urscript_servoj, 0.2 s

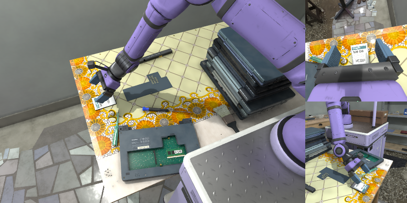R joints -29 64 10 91 97 32 31, 769 465 95, 0 76 -65, 100 0 -1, 94. Camera 214 471 798, 50 -24 -83, -39 -92 4
servoj([-0.4993, 1.1198, 0.1818, 1.5856, 1.6974, 0.5606, 0.5406])
rq_move(0)

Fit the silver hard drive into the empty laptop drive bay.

servoj([-0.5184, 1.1884, 0.1838, 1.5139, 1.7050, 0.5303, 0.5372])
